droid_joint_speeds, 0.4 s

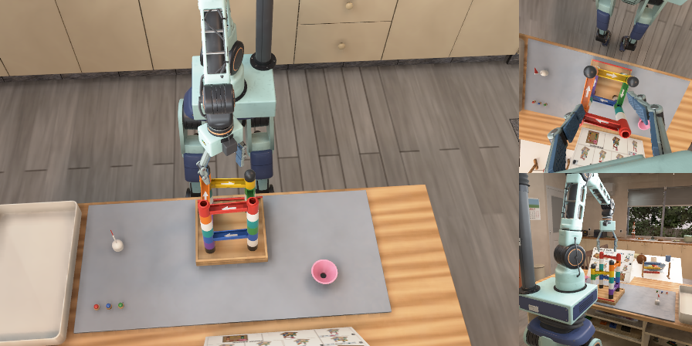R joints 26 5 27 109 -3 67 -28, 428 -11 347, 0 -1 -100, -50 87 -1, 94. Torso joints 404. Base. Camera 1231 16 1541, -55 5 -83, 7 100 1

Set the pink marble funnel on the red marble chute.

[-0.31, 0.54, 0.28, -0.60, -0.35, 0.17, 0.65, 0.29, 0.000, 0.000, 0.000, 0.000]
